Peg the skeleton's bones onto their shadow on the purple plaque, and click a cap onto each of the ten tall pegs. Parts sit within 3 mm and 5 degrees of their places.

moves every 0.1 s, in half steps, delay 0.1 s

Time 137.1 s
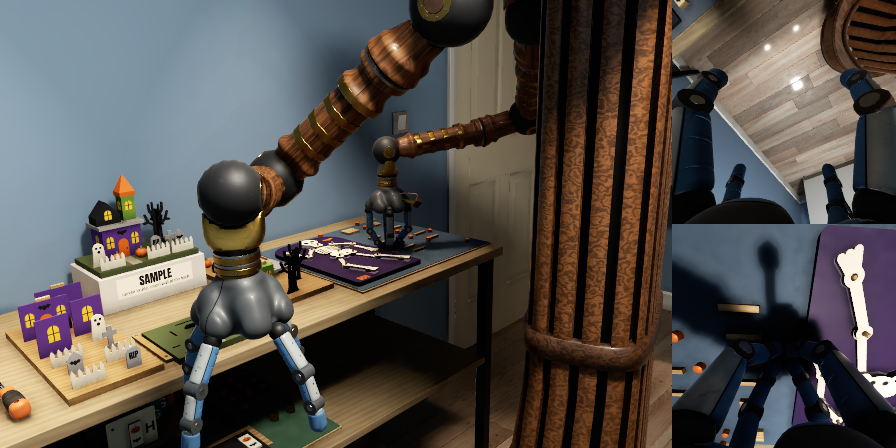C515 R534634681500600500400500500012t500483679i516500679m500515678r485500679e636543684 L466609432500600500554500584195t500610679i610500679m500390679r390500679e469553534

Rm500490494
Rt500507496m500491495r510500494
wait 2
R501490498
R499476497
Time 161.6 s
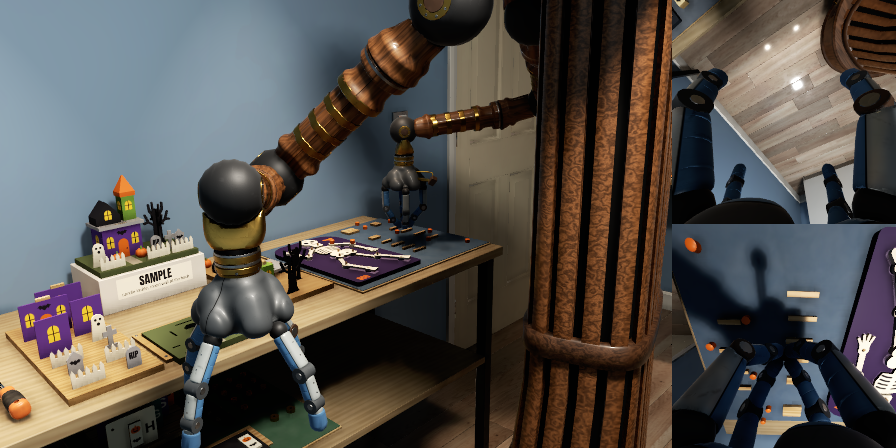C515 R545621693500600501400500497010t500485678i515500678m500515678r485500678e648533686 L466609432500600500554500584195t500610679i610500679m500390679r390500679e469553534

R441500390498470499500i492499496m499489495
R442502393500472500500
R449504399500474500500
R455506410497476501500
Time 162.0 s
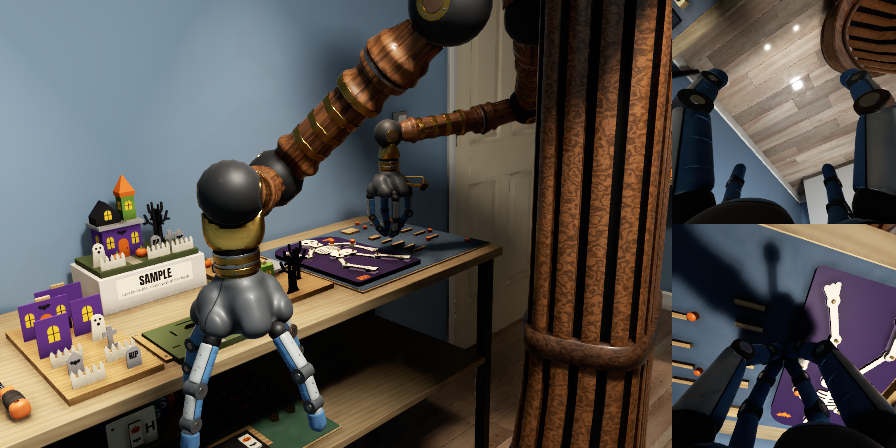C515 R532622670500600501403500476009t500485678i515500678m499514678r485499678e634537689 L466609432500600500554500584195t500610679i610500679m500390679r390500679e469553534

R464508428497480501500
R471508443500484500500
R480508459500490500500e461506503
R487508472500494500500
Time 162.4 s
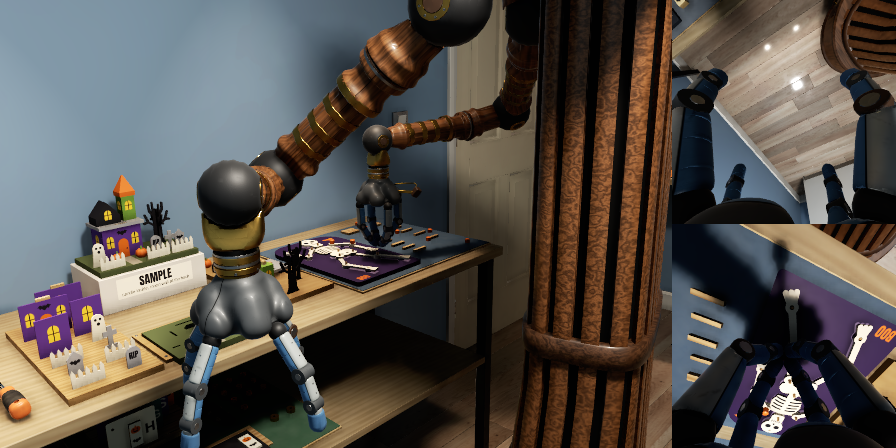C515 R525624657500600500407501464009t500485678i515500678m499514678r485499678e624540689 L466609432500600500554500584195t500610679i610500679m500390679r390500679e469553534

R493506485500496500500
R496504492
R499502496499498502500
Rt500507496m499489493r508501496
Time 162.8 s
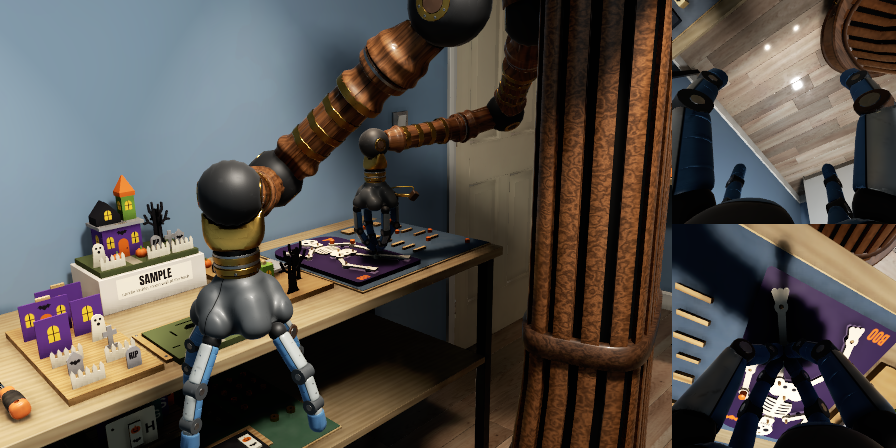C515 R524625655500600500408500462009t500485678i515500678m499514678r485499678e621541689 L466609432500600500554500584195t500610679i610500679m500390679r390500679e469553534

hold
hold
hold
R503508499
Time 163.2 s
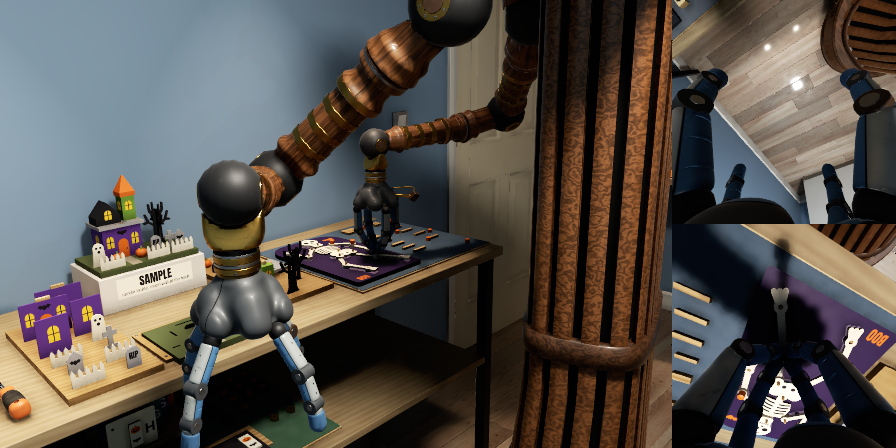C515 R524625655500600500408500461009t500485678i515500678m499514678r485499678e622541689 L466609432500600500554500584195t500610679i610500679m500390679r390500679e469553534

R503516499t500506497i494499497m500492496r507501497
R501514498t500502499i498500499m500497499r502500499
R501510498t500499500i501500500m500501500r499500500
Rt500499500i501500500
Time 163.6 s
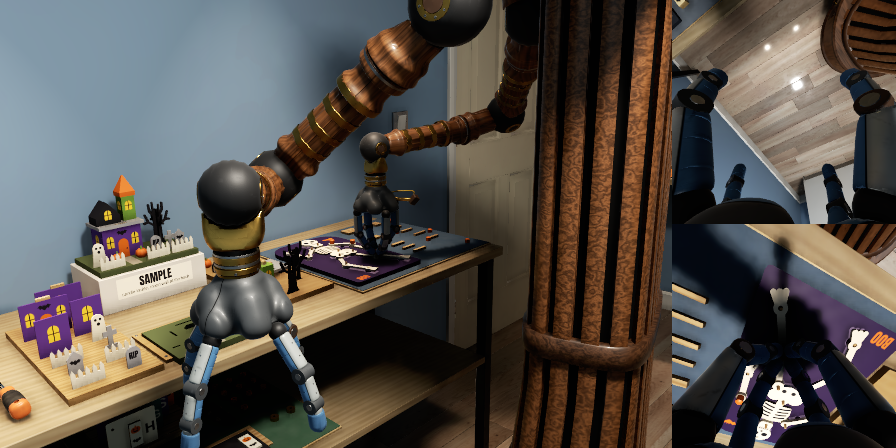C515 R524628655500600500408500462011t500484678i515500678m499515678r484499679e622542688 L466609432500600500554500584195t500610679i610500679m500390679r390500679e469553534

Rt500498500i502500500m500502500r498500500
Rt500498500i503500500m500502500r498500500
Rt500497500m500503500r497500500
Rt500499500
Rt500499500i502500500m500503500
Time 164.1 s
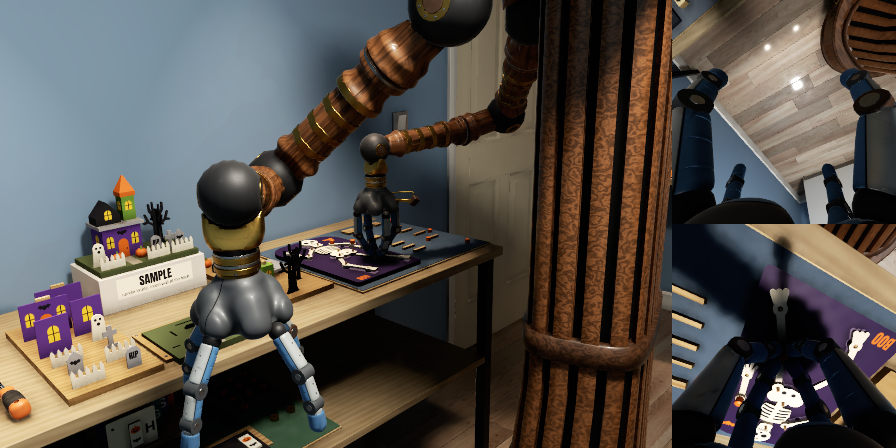C515 R524629655500600500408500462017t500481678i518500678m499518678r481499678e622542688 L466609432500600500554500584195t500610679i610500679m500390679r390500679e469553534

Rt500499500i502500500m501502500r499501500
Rt500502501i498500501m501499501r502501501
R502492501t500504501i497500501m501497501r504501501
R502488501i496500500m500496500r505500500
R502490501t500506500i494500500m500495500r506500500
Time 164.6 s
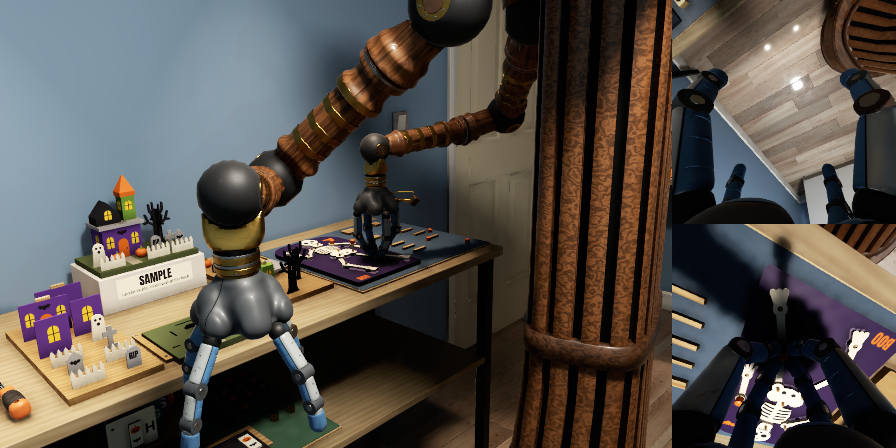C515 R524628655500600500408500462015t500483679i517500679m500518679r482500680e622541689 L466609432500600500554500584195t500610679i610500679m500390679r390500679e469553534

Rt500506500i495500500m500495500r506500500
R503498499t500506500i495500500m500495500r506500500
R503502499t500500499i499500499m500494500r502500499
R501510498t500504497i494500497m500495497r507500496
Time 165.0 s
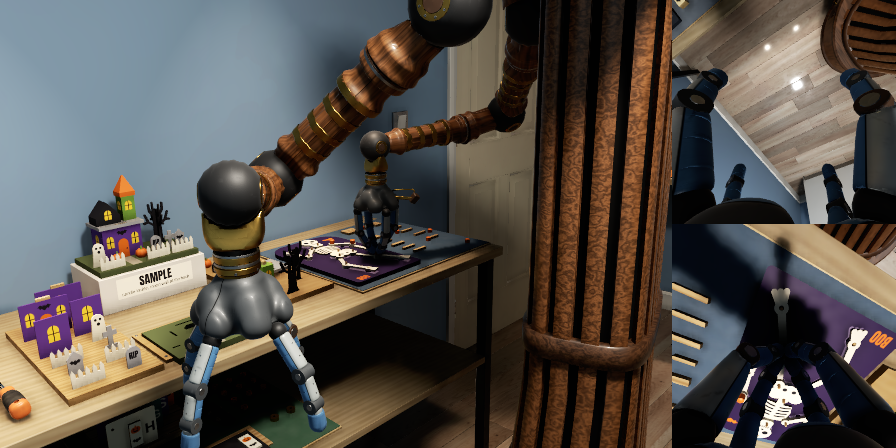C515 R524627655500600500408500462007t500488680i513500680m500514680r486500681e622541689 L466609432500600500554500584195t500610679i610500679m500390679r390500679e469553534

R501518498t500507496i491500495m500492495r510500494
R503522499
R503524497
R503526497m500493496
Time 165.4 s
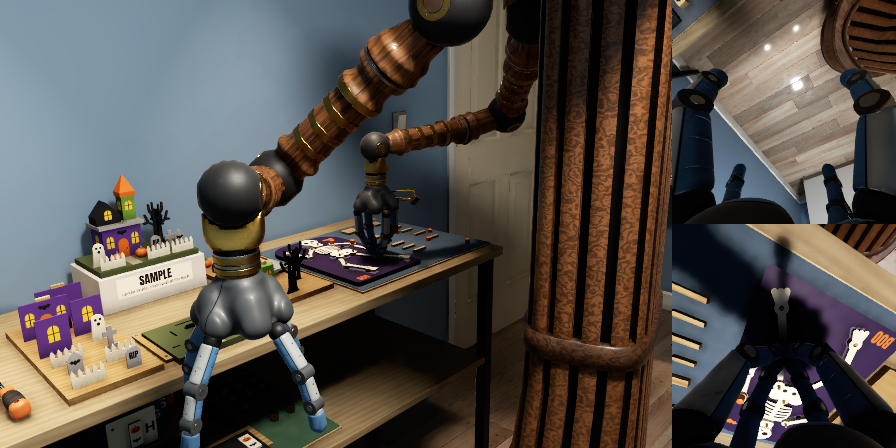C515 R524628655500600501408500462006t500487680i513500679m500513679r487500679e622542688 L466609431500600500554500584195t500610679i610500679m500390679r390500679e469553534

hold
R501526498498500499500
hold
R503522497t500505497i494500496m500495497r507500496
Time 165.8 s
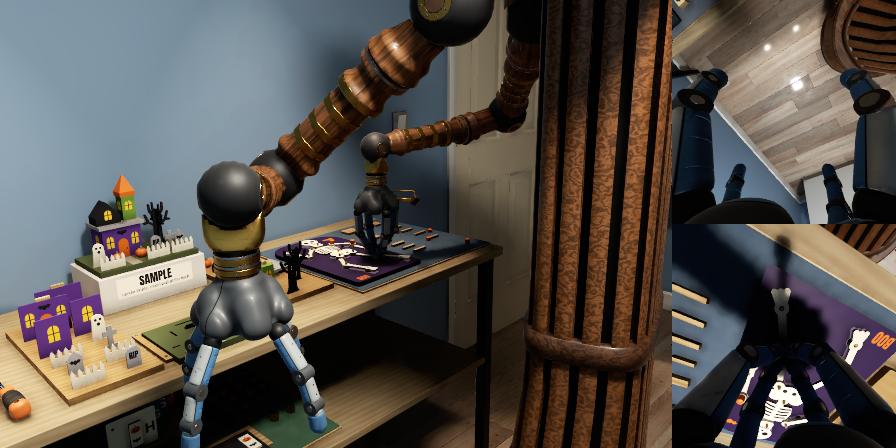C515 R524628655500600500408500462006t500487680i513500679m500513678r487500679e622542688 L466609431500600500554500584195t500610679i610500679m500390679r390500679e469553534

R501512496t500502499i498500499m500498499r502500499
R501498498t500499500i501500500m500501500r499500500
R501484498t500499500i501500500m500501500r499500500
R501474504t500498500i502500500m500502500r498500500
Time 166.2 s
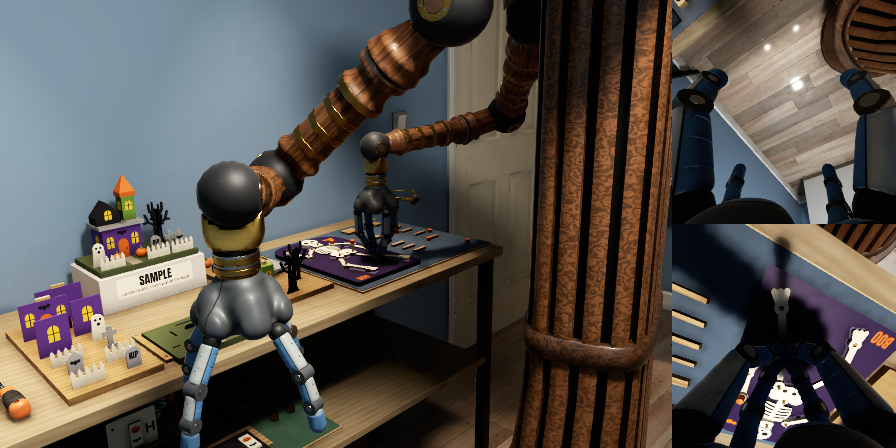C515 R524627655500600500408500462008t500486680i514500679m500514678r486500680e622541689 L465609432500600500554500584195t500610679i610500679m500390679r390500679e469553534

R501470532500504500500t500496500i504500500m500504500r496500500
R499476563500508500500t500492500i508500501m500509501r492500500
R495486592500512500500i507500500m500506500
R493492610500514500500t500496499
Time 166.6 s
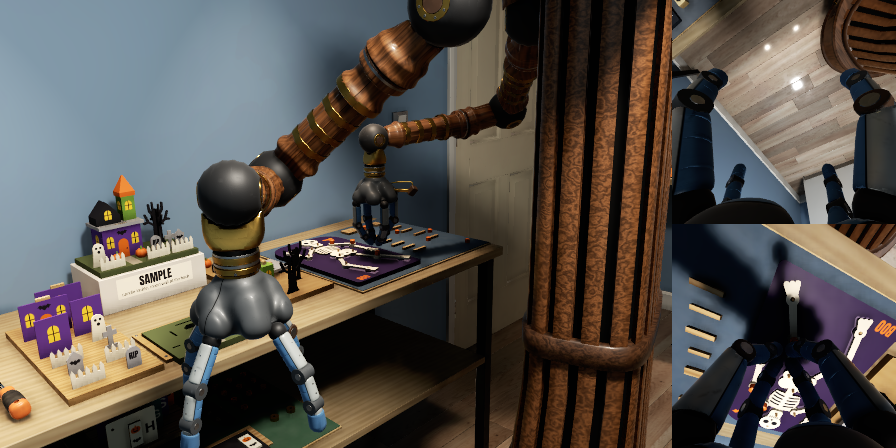C515 R523622665500600500406500465019t500481680i519500679m500519679r481500679e624537691 L466609432500600500554500584195t500610679i610500679m500390679r390500679e469553534

R493496616500514500500i502500500m500501500r498500500
R493498616502514501500e498478512
R491498616502516501500e492478512
R492498614502516501500e483482511
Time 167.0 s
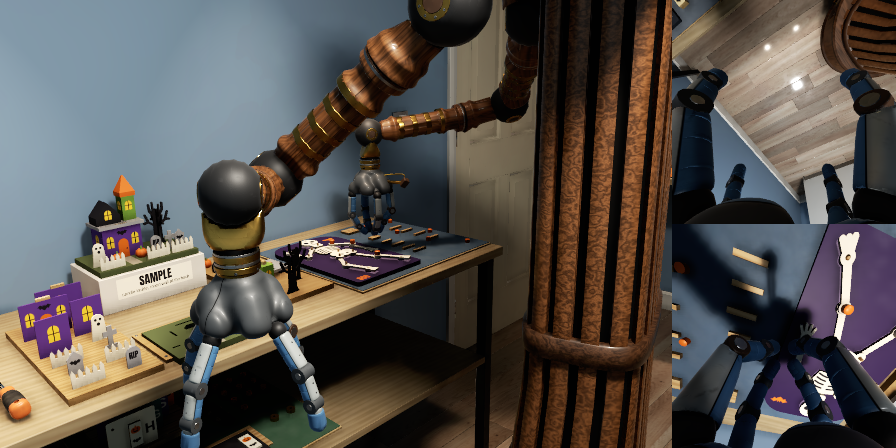C515 R522621691500600500403500476023t500478679i522500679m500521678r478500679e624533693 L466609432500600500554500584195t500610679i610500679m500390679r390500679e469553534

R492498614502514501500e480486510
R494500614502514501500e473488510
R492502612502514501500e467488510
R492504607502514501500e459488509
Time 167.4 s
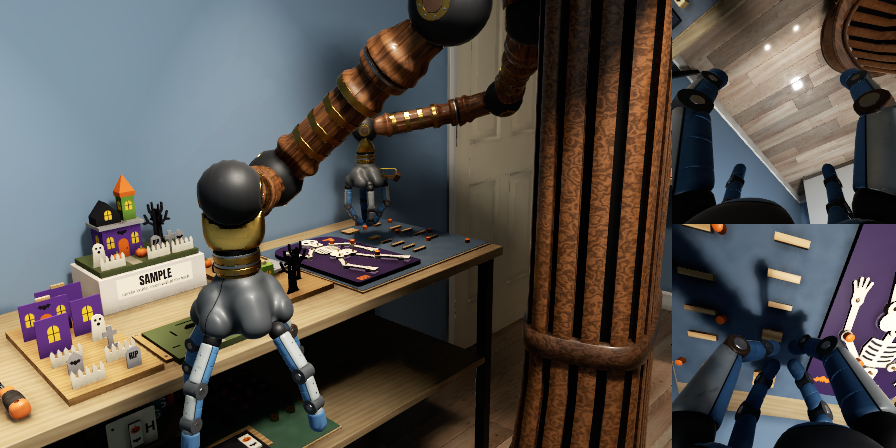C515 R520622716500600499401500487023t500478679i522500679m500521678r478500679e619530695 L466609432500600500554500584195t500610679i610500679m500390679r390500679e469553534

R493506597502512501500e458490506
R496506583504512501500e460492505
R496506564504510501500
R498506548502506501500
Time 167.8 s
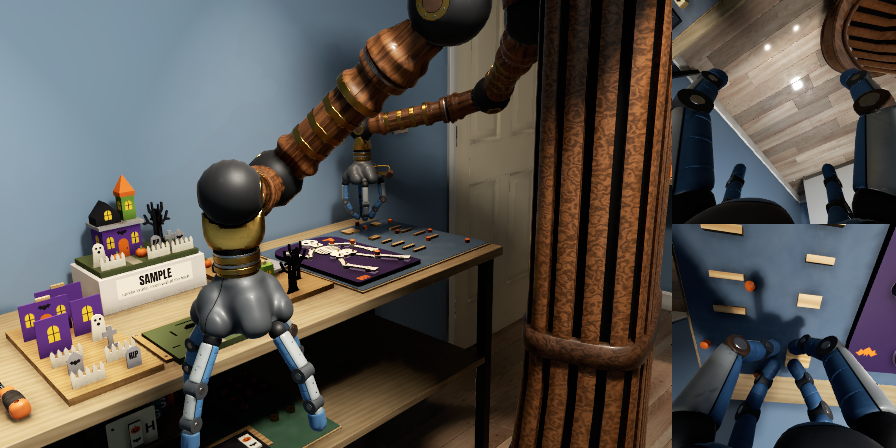C515 R519624739500600499400500497023t500478679i522500679m500521678r478500679e611528697 L466609432500600500554500584195t500610679i610500679m500390679r390500679e469553534

R497508533502504501500
R498506523
R500504513
R501504504502502501500
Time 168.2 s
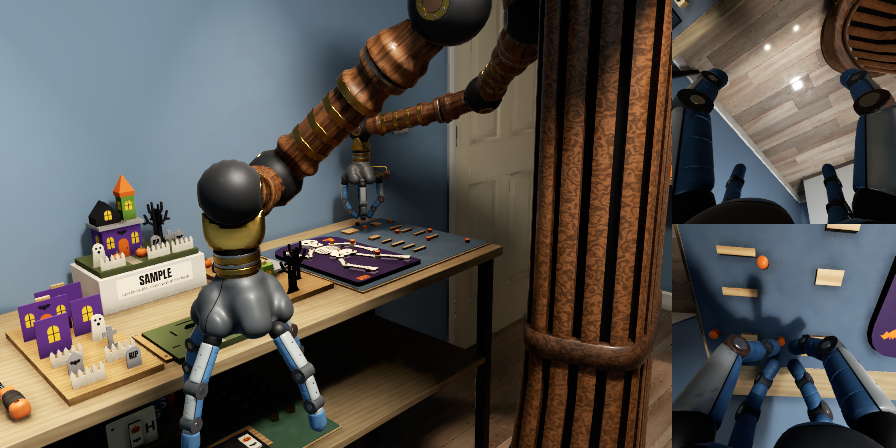C515 R518625745500600499400500499023t500478679i522500679m500521678r478500679e607528697 L466609432500600500554500584195t500610679i610500679m500390679r390500679e469553533

hold
hold
hold
hold
hold
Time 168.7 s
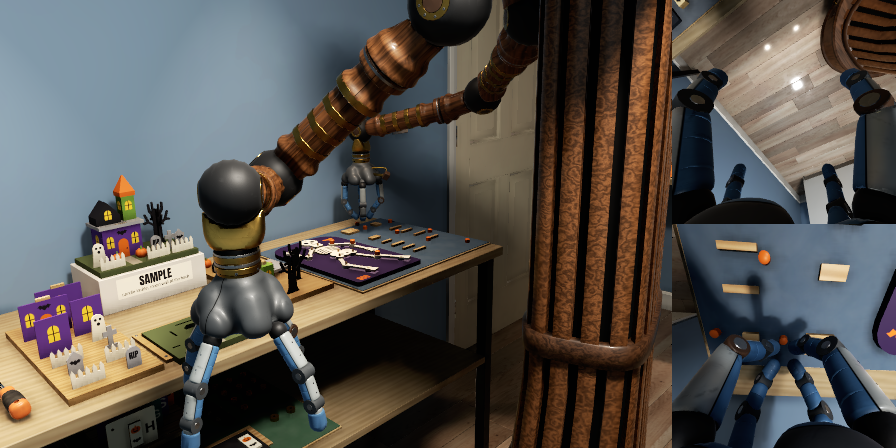C515 R518626745500600500400500500023t500478679i522500679m500521678r478500679e607528696 L466609432500600500554500584195t500610679i610500679m500390679r390500679e469553533

R506506494
R512518489
R510526489
R506528494
R501524496
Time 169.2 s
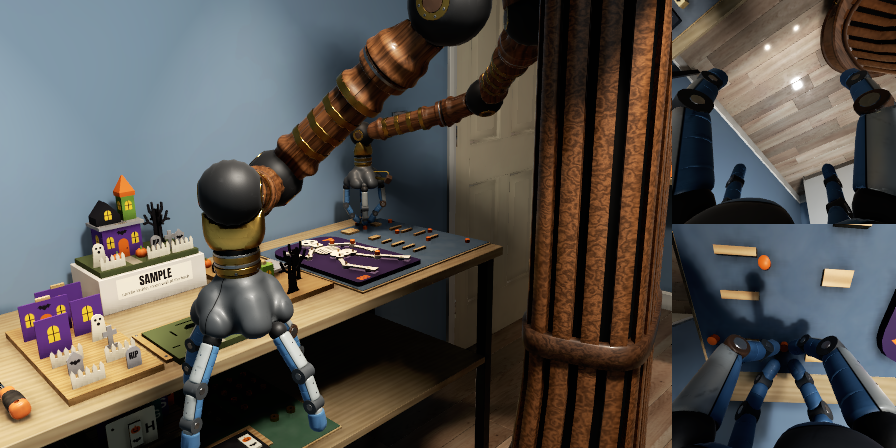C515 R520631744500600500400500500023t500478679i522500679m500521678r478500679e608531695 L466609432500600500554500584195t500610679i610500679m500390679r390500679e469553533

R501518498
R501512496
R501506496
R501504496501500498500
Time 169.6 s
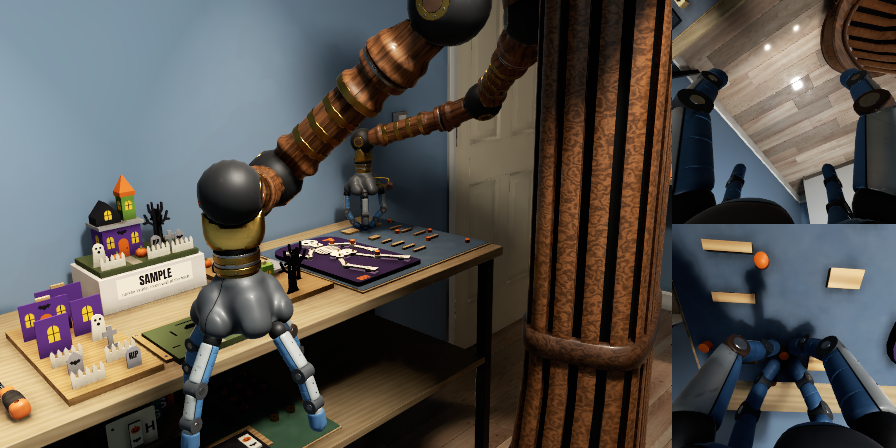C515 R520634744499600500400499500023t500478679i522500679m500521678r478500679e607533694 L466609432500600500554500584195t500610679i610500679m500390679r390500679e469553534

hold
R501504496500500500500
Rt500502500i497500500m500498500r503500500
Rt500504500i495500500m500496500r505500500
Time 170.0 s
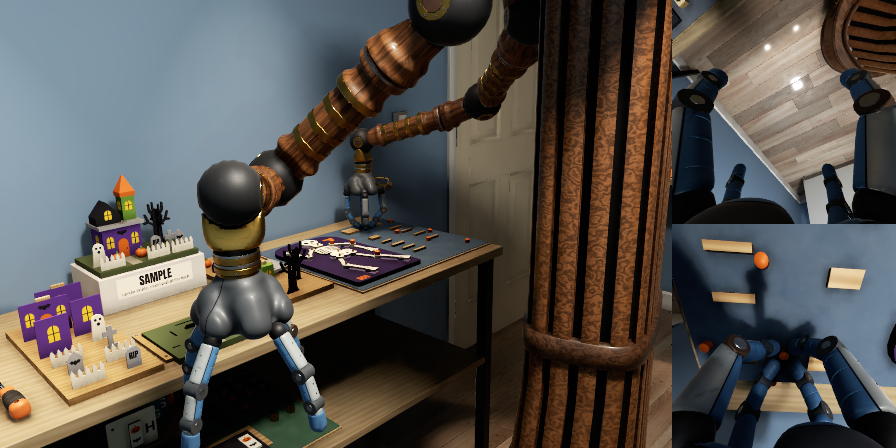C515 R520634744500600500400500500023t500478679i522500679m500521678r478500679e607532694 L466609432500600500554500584195t500610679i610500679m500390679r390500679e469553534

Rt500504500
Rt500504500i494500499m500496500r506500499
Rt500504500i495500499m500496500r506500499
Rt500502499i496500498m500497498r505500498
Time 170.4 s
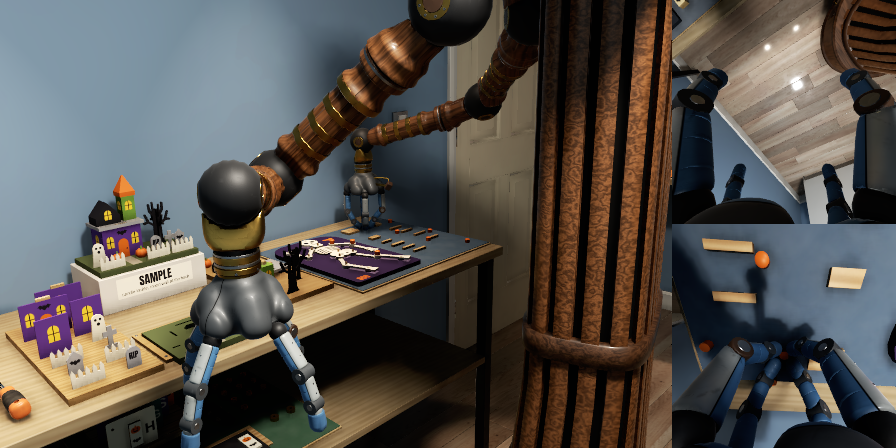C515 R520634744500600501400500500014t500483679i517500679m500517679r482500679e607532694 L466609432500600500554500584195t500610679i610500679m500390679r390500679e469553534

Rt500504497i493500496m500493496r509500495
Rt500507496i489500494m500489494r512500494
Ri490500495
Rr510500495
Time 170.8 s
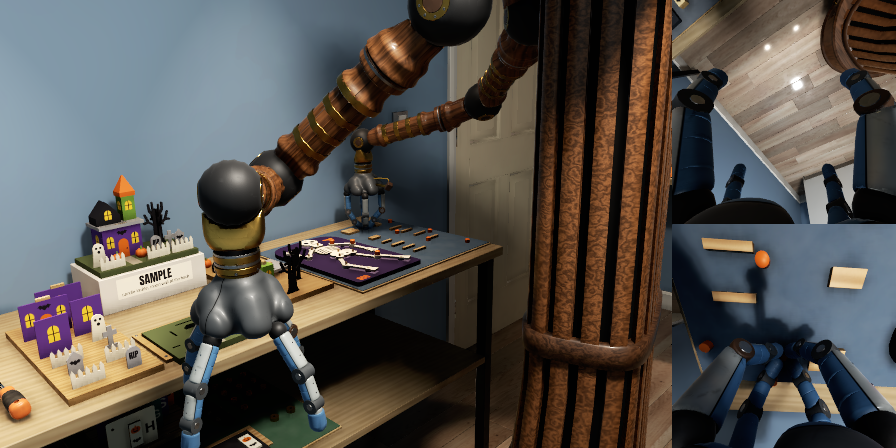C515 R520634744500600501400500500010t500485678i514500677m500515678r484500678e607533694 L466609432500600500554500584195t500610679i610500679m500390679r390500679e469553534

hold
hold
R502490494e494490506
R500476494
R497458490
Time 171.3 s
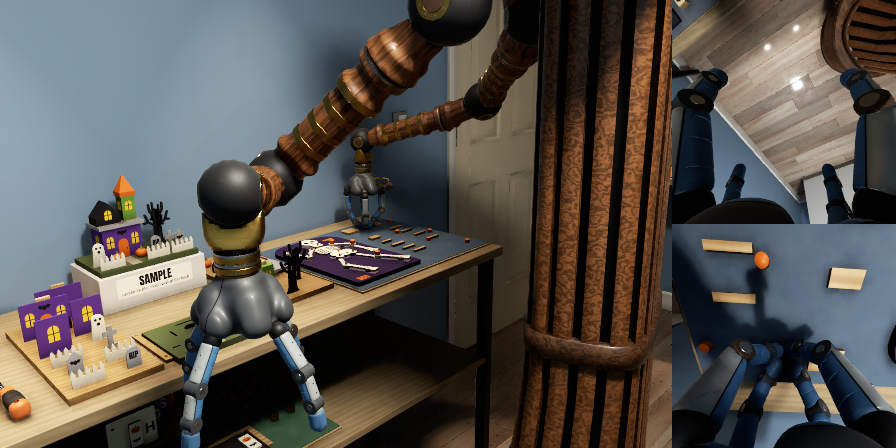C515 R520633743500600500400500500010t500485678i514500678m500515678r485500678e608531695 L466609432500600500554500584195t500610679i610500679m500390679r390500679e469553533

R490448480
R474450455
R454460426e483490505
R442474407e470498500
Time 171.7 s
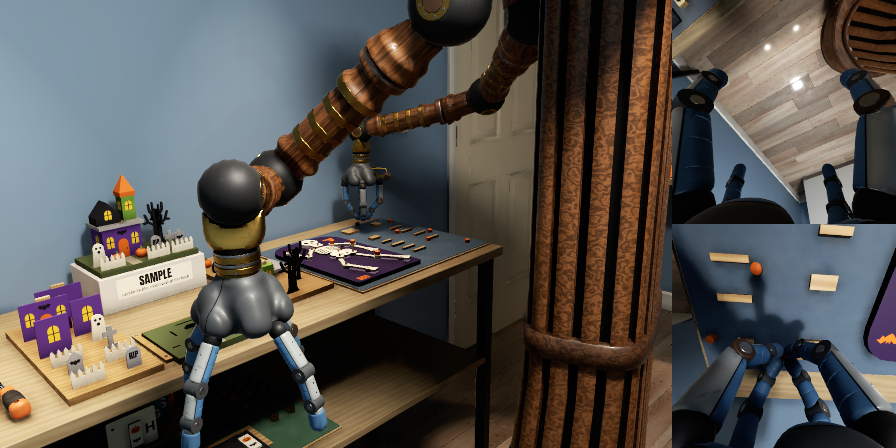C515 R515623737500600500400500500010t500485678i514500678m500515678r485500678e609528697 L466609432500600500554500584195t500610679i610500679m500390679r390500679e469553533

R439488398e462508495
R435496394e455514490
R435498396e449516488
R439500398e445516487
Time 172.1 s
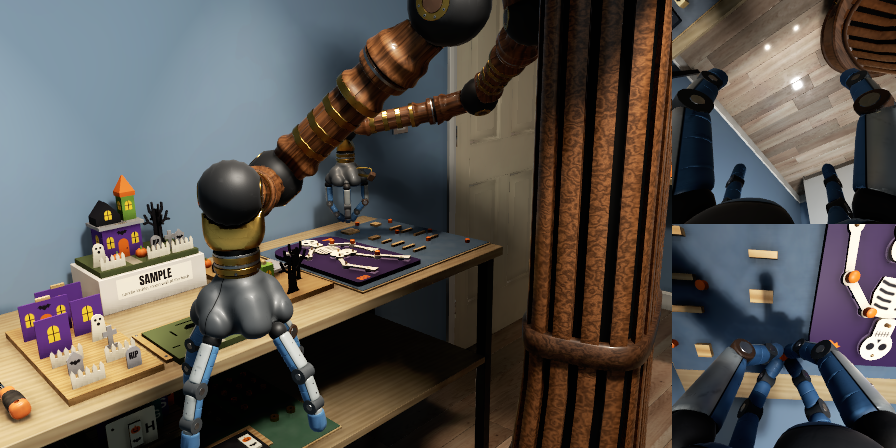C515 R499621712500600501400500500010t500485678i514500678m500515678r485500678e601530695 L466609432500600500554500584195t500610679i610500679m500390679r390500679e469553534

R440504398e442516484
R445504410e444514484
R453506424e448512484
R463508438
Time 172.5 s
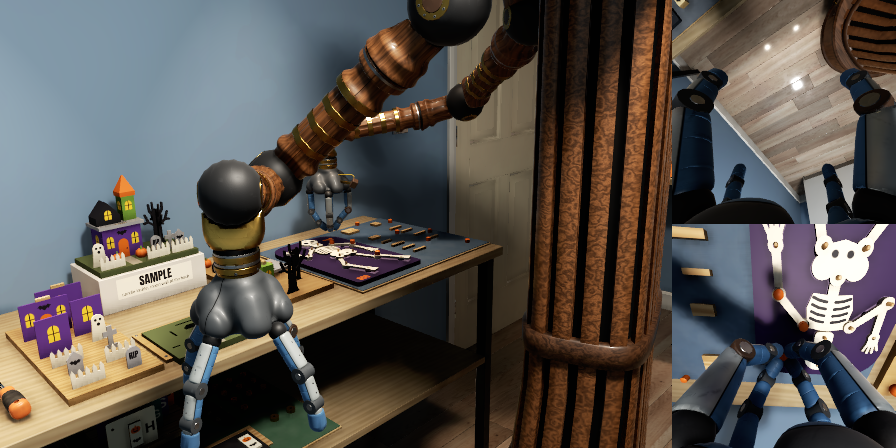C515 R488622695500600501400500500010t500485678i514500678m500515678r485500678e590533692 L466609432500600500554500584195t500610679i610500679m500390679r390500679e469553534

R471506450
R480506465
R487506476
R495506485
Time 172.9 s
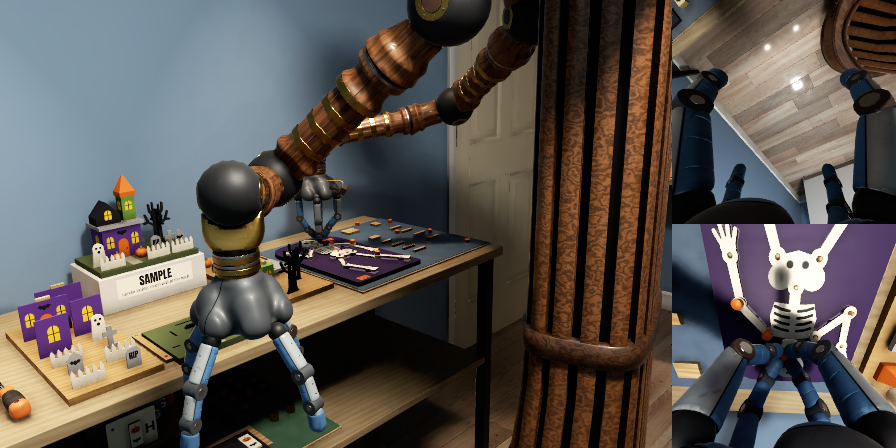C515 R482624685500600500400500500010t500485678i514500678m500515678r485500678e585535690 L466609432500600500554500584195t500610679i610500679m500390679r390500679e469553533

R499504491
Rm501491495r509499495
R501500498
hold
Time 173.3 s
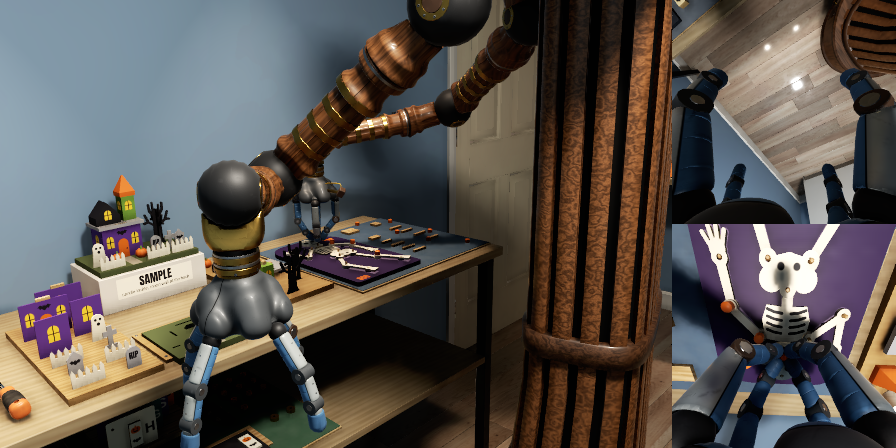C515 R481625684500600500400500500010t500485678i514500678m500515678r485500678e584536689 L466609432500600500554500584195t500610679i610500679m500390679r390500679e469553533

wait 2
R502506501
R500516500t500505497i493500496m500494496r507500496
R501516498t500502499i498500499m500498499r502500499
R503510499t500499500i501500500m500501500r499500500
